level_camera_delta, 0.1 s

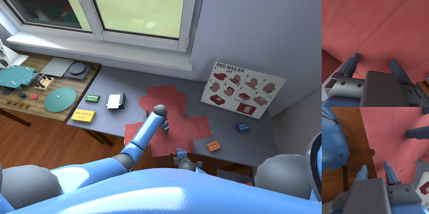R 111 858 173, -5 86 50, -7 -50 86, 50. L -1 852 348, 1 100 1, 67 0 -74, 93. Base. Head -2 59. Camera 867, 0 86 51, 100 0 0

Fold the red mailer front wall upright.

R501500525500497500500 L498509496500500500501
